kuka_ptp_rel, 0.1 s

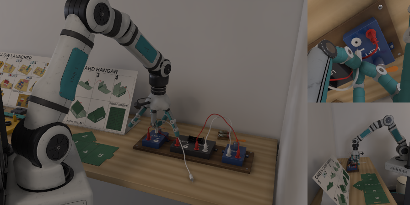R joints -33 23 103 5 50 -22, 507 311 102, 2 9 -100, 62 78 8, 2, tips 0 -9 132, 100 -33 140, 6 7 132, -5 7 133, -91 -30 145. Torso joints 544. Base. Camera 42 -788 617, 36 87 -33, 93 -37 3

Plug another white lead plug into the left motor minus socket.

PTP_REL {A1 -0.04, A2 0.44, A3 -0.25, A4 -0.14, A5 0.19, A6 0.13}
GRIP(0.0)
